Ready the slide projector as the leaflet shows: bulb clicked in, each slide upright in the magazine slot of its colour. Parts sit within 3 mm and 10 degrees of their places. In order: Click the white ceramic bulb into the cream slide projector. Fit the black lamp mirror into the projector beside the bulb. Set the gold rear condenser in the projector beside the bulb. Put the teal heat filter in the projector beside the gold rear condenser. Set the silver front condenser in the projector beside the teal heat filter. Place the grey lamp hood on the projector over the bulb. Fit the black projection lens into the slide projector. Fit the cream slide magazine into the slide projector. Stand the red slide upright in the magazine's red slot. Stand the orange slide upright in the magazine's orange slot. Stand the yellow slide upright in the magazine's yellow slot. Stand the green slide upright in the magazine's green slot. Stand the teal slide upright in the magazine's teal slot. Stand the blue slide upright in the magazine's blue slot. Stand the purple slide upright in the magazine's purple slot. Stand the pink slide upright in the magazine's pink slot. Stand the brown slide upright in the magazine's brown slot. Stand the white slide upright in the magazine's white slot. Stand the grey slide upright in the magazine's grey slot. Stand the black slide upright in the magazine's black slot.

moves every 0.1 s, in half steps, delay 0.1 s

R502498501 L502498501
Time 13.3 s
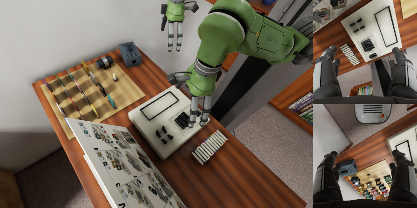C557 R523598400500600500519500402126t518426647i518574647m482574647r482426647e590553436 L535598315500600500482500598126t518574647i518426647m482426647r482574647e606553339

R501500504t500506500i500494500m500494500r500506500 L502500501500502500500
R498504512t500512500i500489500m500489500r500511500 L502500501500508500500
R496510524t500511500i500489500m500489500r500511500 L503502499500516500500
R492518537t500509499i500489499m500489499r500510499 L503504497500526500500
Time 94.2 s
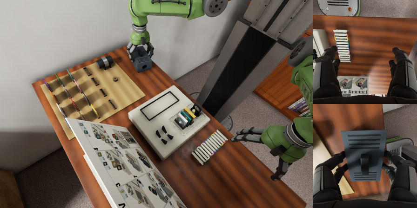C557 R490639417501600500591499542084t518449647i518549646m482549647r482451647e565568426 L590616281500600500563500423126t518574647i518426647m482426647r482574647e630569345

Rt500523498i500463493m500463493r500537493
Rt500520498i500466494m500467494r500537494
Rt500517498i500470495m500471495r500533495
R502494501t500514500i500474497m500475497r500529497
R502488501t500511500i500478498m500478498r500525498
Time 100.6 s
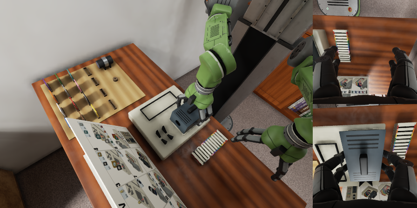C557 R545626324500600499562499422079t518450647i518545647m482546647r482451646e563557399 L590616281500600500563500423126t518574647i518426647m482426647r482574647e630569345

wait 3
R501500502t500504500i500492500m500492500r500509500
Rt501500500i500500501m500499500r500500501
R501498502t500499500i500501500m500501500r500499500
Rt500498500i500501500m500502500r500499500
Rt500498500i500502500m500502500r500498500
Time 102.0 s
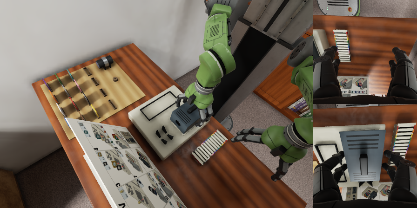C557 R545626324501600499562499422092t519446647i518554647m482554647r482446647e563557399 L590616281500600500563500423126t518574647i518426647m482426647r482574647e630569345

hold
R499494502
R501488502
R501476502
R501458502
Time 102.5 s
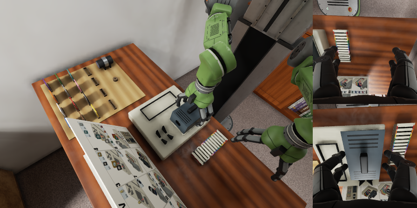C557 R545625324501600499562499422092t519446647i518554647m482554647r482446647e563557399 L590616281500600500563500423126t518574647i518426647m482426647r482574647e630569345

R493448508
R482450518
R466464532
R447478547
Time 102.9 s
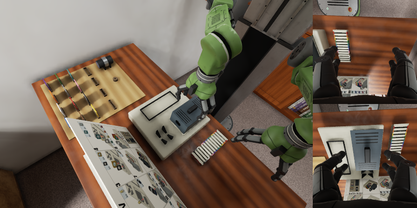C557 R543615326500600499562499422092t519446647i518554647m482554647r482446647e563554401 L590616281500600500563500423126t518574647i518426647m482426647r482574647e630569345

R432490561
R423500569
R420506572
R420508572
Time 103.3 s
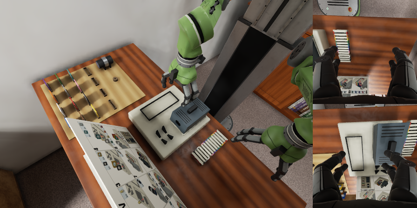C557 R527613339501600499562498422092t519446647i518554647m482554647r482446647e562555408 L590616281500600500563500423126t518574647i518426647m482426647r482574647e630569345

R420510572
R420510572
R421512570e488514513 Le500498500
R421512570501498502500
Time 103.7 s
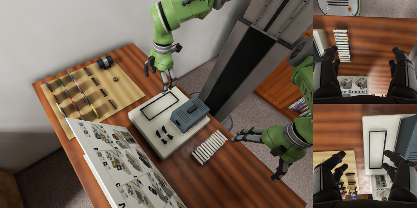C557 R510615354501600499562498422092t519446647i518554647m482554647r482446647e560556413 L590616281500600500563500423126t518574647i518426647m482426647r482574647e630569345

R418512572
R418514572
R420514572
R421514570
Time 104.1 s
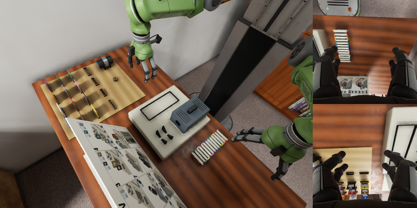C557 R492618370501600499563498422092t519446647i518554647m482554647r482446647e555558415 L590616281500600500563500423126t518574647i518426647m482426647r482574647e630568345

R419514570
R421514570
R421514570
R419516570
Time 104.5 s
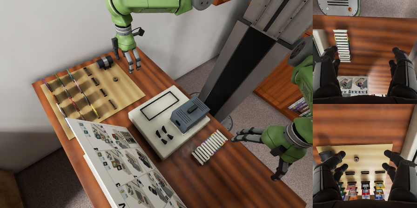C557 R475622385501600499563498422092t519446647i518554647m482554647r482446647e547558416 L590616281500600500563500423126t518574647i518426647m482426647r482574647e630568345

R419516570
R421516570
R427518564
R435518556
